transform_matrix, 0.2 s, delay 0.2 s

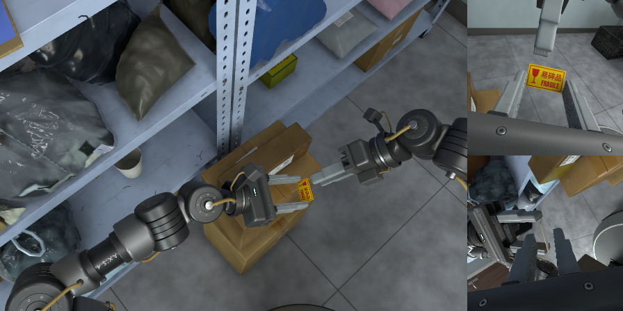R 467 88 807, -20 71 -67, 18 -65 -74, 22. L 443 132 783, 26 -91 -33, -96 -28 0, 46. Camera 152 269 1646, 39 0 -92, 7 -100 3
right matrix: 0.962 0.185 -0.203 0.467 0.274 -0.646 0.712 0.088 0.001 -0.741 -0.672 0.807; gripper: 0.022
left matrix: 0.094 -0.960 0.262 0.443 -0.321 -0.278 -0.905 0.132 0.942 0.001 -0.335 0.783; gripper: 0.046

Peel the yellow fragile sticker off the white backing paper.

right matrix: 0.962 0.185 -0.203 0.460 0.275 -0.646 0.712 0.111 0.001 -0.740 -0.672 0.790
left matrix: 0.094 -0.960 0.263 0.443 -0.321 -0.279 -0.905 0.133 0.942 0.001 -0.335 0.783; gripper: 0.041
